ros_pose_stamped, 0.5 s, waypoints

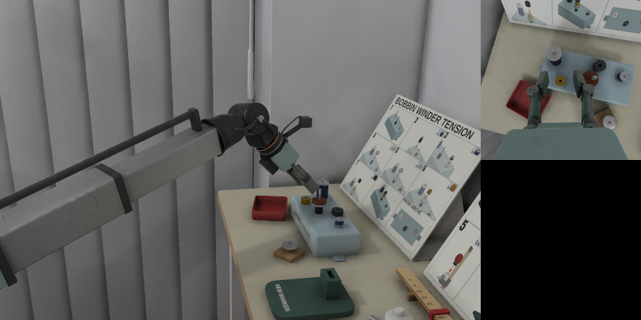R 821 623 110, 60 27 -75, 41 -91 0, 45. Base. Camera 694 -557 576, -2 94 -33, 100 2 0
pose: {position: {x: 0.8211, y: 0.6230, z: 0.1096}, orientation: {x: -0.914, y: -0.198, z: -0.345, w: 0.075}}
gripper: {position: 0.0451}
base: {forward: 0.0000, left: 0.0000, turn_left: 0.000}

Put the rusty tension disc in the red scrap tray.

pose: {position: {x: 0.8447, y: 0.5736, z: 0.1390}, orientation: {x: -0.918, y: -0.178, z: -0.347, w: 0.067}}
